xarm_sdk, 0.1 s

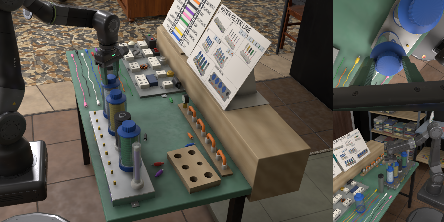R 446 176 208, 0 0 -100, -76 -66 0, 53. Base. Camera 330 -1165 957, 21 80 -56, 97 -23 2
arm.set_servo_cartesian([445.6, 176.3, 207.8, 179.9, -0.2, -49.0])
arm.set_gripper_position(412)
base.move(0.0, 0.0, 0.0)

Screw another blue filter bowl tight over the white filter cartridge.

arm.set_servo_cartesian([445.3, 176.4, 208.3, 179.9, -0.2, -21.5])
base.move(-0.2, -0.2, 0.0)
